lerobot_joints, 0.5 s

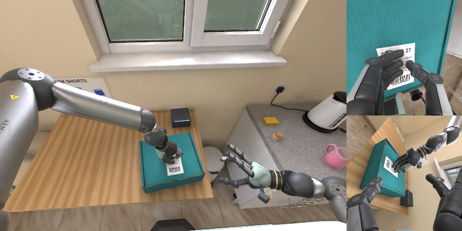R joints -38 37 28 123 -68 29 39, 321 -209 231, 34 92 -21, 38 8 92, 89, tips 0 -54 145, 23 102 130, 0 52 147, -23 102 129. L joints 93 16 -124 108 -39 -10 -95, 441 -30 115, 7 -32 -95, -4 -95 32, 3, tips 0 12 145, 23 -10 147, 0 -9 146, -23 -8 146. Torso joints 886. Base. Camera 131 -6 770, 66 -4 -75, -6 -100 0
{"right_j1.pos": -37.7, "right_j2.pos": 36.9, "right_j3.pos": 27.8, "right_j4.pos": 123.0, "right_j5.pos": -67.9, "right_j6.pos": 28.5, "right_j7.pos": 39.1, "right_grip.pos": 70, "right_thumb_x.pos": 0.0, "right_thumb_y.pos": -54.0, "right_thumb_z.pos": 145.2, "right_index_x.pos": 23.0, "right_index_y.pos": 102.1, "right_index_z.pos": 129.6, "right_middle_x.pos": 0.0, "right_middle_y.pos": 52.5, "right_middle_z.pos": 146.9, "right_ring_x.pos": -23.0, "right_ring_y.pos": 102.3, "right_ring_z.pos": 129.0, "left_j1.pos": 93.2, "left_j2.pos": 16.2, "left_j3.pos": -123.8, "left_j4.pos": 107.8, "left_j5.pos": -38.6, "left_j6.pos": -10.2, "left_j7.pos": -95.5, "left_grip.pos": 3, "left_thumb_x.pos": 0.0, "left_thumb_y.pos": 11.9, "left_thumb_z.pos": 145.0, "left_index_x.pos": 23.0, "left_index_y.pos": -9.9, "left_index_z.pos": 146.8, "left_middle_x.pos": 0.0, "left_middle_y.pos": -9.3, "left_middle_z.pos": 146.2, "left_ring_x.pos": -23.0, "left_ring_y.pos": -8.3, "left_ring_z.pos": 145.7, "t1.pos": 885.7, "forward.pos": 0.0, "left.pos": 0.0, "turn_left.pos": 0.0}

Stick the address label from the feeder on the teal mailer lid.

{"right_j1.pos": -37.8, "right_j2.pos": 36.8, "right_j3.pos": 27.9, "right_j4.pos": 123.1, "right_j5.pos": -67.9, "right_j6.pos": 28.5, "right_j7.pos": 39.2, "right_grip.pos": 71, "right_thumb_x.pos": 0.0, "right_thumb_y.pos": -54.4, "right_thumb_z.pos": 145.1, "right_index_x.pos": 23.0, "right_index_y.pos": 102.4, "right_index_z.pos": 129.3, "right_middle_x.pos": 0.0, "right_middle_y.pos": 52.7, "right_middle_z.pos": 146.8, "right_ring_x.pos": -23.0, "right_ring_y.pos": 102.3, "right_ring_z.pos": 128.9, "left_j1.pos": 93.8, "left_j2.pos": 16.4, "left_j3.pos": -123.3, "left_j4.pos": 109.4, "left_j5.pos": -39.3, "left_j6.pos": -10.9, "left_j7.pos": -94.3, "left_grip.pos": 6, "left_thumb_x.pos": 0.0, "left_thumb_y.pos": 11.5, "left_thumb_z.pos": 145.5, "left_index_x.pos": 23.0, "left_index_y.pos": -9.6, "left_index_z.pos": 146.9, "left_middle_x.pos": 0.0, "left_middle_y.pos": -11.7, "left_middle_z.pos": 147.7, "left_ring_x.pos": -23.0, "left_ring_y.pos": -17.3, "left_ring_z.pos": 149.7, "t1.pos": 885.5, "forward.pos": 0.1, "left.pos": 0.0, "turn_left.pos": 0.0}
